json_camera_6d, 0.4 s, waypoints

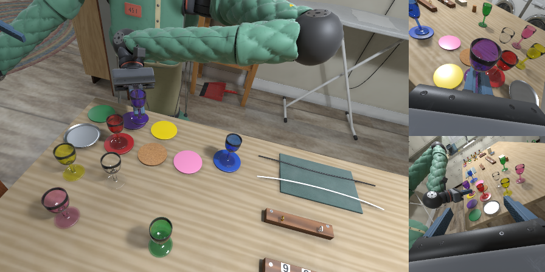R -468 -193 532, 88 46 14, -34 79 -50, 110. L -182 -70 649, 20 96 -18, -94 14 -32, 7. Camera 519, 14 -69 -71
{"right": {"position": [-0.468, -0.193, 0.532], "rotation": [0.341, -0.396, -0.853, -0.340, 0.794, -0.505], "gripper": 0.110}, "left": {"position": [-0.182, -0.070, 0.649], "rotation": [0.278, -0.236, -0.931, -0.939, 0.139, -0.315], "gripper": 0.007}}

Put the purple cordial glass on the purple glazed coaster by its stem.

{"right": {"position": [-0.467, -0.194, 0.532], "rotation": [0.342, -0.397, -0.852, -0.340, 0.792, -0.506], "gripper": 0.110}, "left": {"position": [-0.213, -0.092, 0.682], "rotation": [0.358, -0.254, -0.899, -0.864, 0.276, -0.422], "gripper": 0.000}}
